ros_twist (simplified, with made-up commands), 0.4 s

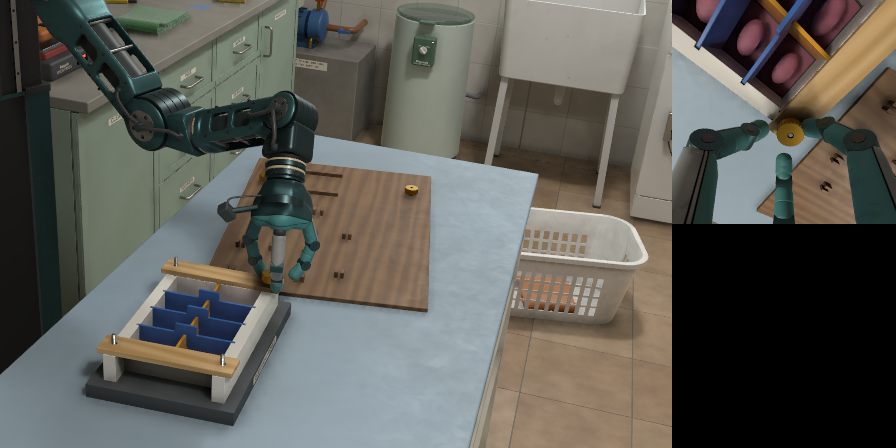R 632 5 88, -1 0 -100, -59 81 0, 38, tips 0 -27 153, 25 14 153, -23 13 152. Base. Camera 1448 -983 800, -53 73 -44, 79 61 8

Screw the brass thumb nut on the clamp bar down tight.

twist: {linear: {x: -0.006, y: -0.002, z: -0.001}, angular: {x: 0.01, y: 0.01, z: 1.39}}
gripper: {position: 0.035}
thumb: {thumb_x: 0.000, thumb_y: 0.000, thumb_z: 0.000}
index: {index_x: -0.002, index_y: -0.002, index_z: -0.001}
middle: {middle_x: 0.000, middle_y: 0.000, middle_z: 0.000}
cmd_vel: {linear: {x: 0.000, y: 0.000}, angular: {z: 0.000}}
